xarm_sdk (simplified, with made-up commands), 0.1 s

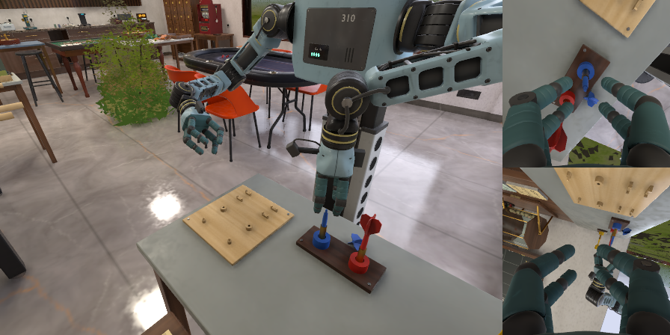R 469 -129 166, 25 90 -36, -94 14 -30, 25, tips 19 -21 131, 19 21 131, -19 21 131, -19 -21 131. L 420 205 136, 1 -1 -100, -85 -53 0, 33, tips 19 25 131, 19 -24 131, -19 -25 131, -19 25 131. Base. Camera 828 403 487, -59 -61 -53, -71 70 -2
right.set_servo_cartesian([469.2, -129.0, 165.8, -140.6, 62.0, -62.6])
right.set_gripper_position(192)
right.move_thumb(18.5, -20.9, 131.1)
right.move_index(18.6, 20.5, 130.7)
right.move_middle(-18.6, 21.2, 131.1)
right.move_ring(-18.6, -20.7, 131.1)
left.set_servo_cartesian([420.2, 204.9, 136.4, -179.9, -0.4, -58.2])
left.set_gripper_position(251)
left.move_thumb(18.6, 25.2, 131.0)
left.move_index(18.6, -24.0, 130.8)
left.move_middle(-18.6, -24.7, 130.7)
left.move_ring(-18.6, 24.6, 130.9)
base.move(0.0, 0.0, 0.0)

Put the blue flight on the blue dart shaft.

right.set_servo_cartesian([469.3, -128.8, 165.7, -140.8, 62.0, -62.7])
right.set_gripper_position(191)
right.move_thumb(18.5, -21.5, 131.1)
right.move_index(18.6, 20.4, 130.8)
right.move_middle(-18.6, 21.1, 131.2)
right.move_ring(-18.6, -20.8, 131.1)
left.set_servo_cartesian([402.8, 218.2, 143.9, -180.4, 0.1, -85.7])
left.set_gripper_position(271)
left.move_thumb(18.6, 25.7, 131.2)
left.move_index(18.6, -25.8, 131.1)
left.move_middle(-18.6, -26.4, 131.0)
left.move_ring(-18.6, 26.4, 131.2)
base.move(0.0, 0.1, 0.0)
